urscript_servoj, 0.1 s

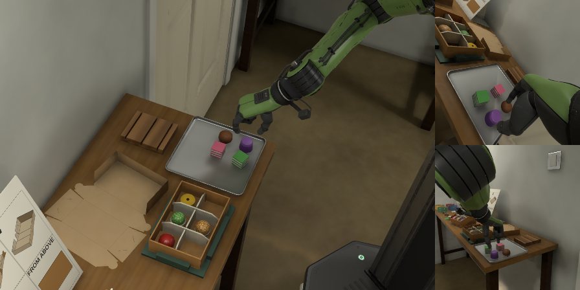R joints -32 45 114 -59 61, 320 -407 873, -4 -11 -99, 86 -51 2, 27, tips 15 18 124, 15 76 126, 7 44 74, -10 40 66. Torso joints 832. Base. Camera 1089 436 2074, -42 -52 -75, -83 54 8
servoj([-0.5583, 0.7790, 1.9973, -1.0274, 1.0660])
rq_move(184)
set_thumb([0.015, 0.018, 0.124])
set_index([0.015, 0.076, 0.126])
set_middle([0.007, 0.044, 0.074])
set_ring([-0.010, 0.040, 0.066])
set_torso([0.832])
set_base([0.000, 0.000, 0.0000])

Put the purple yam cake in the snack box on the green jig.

servoj([-0.5240, 0.7223, 1.9364, -1.0036, 1.0137])
set_middle([0.007, 0.044, 0.075])
set_base([0.000, 0.000, 0.0003])
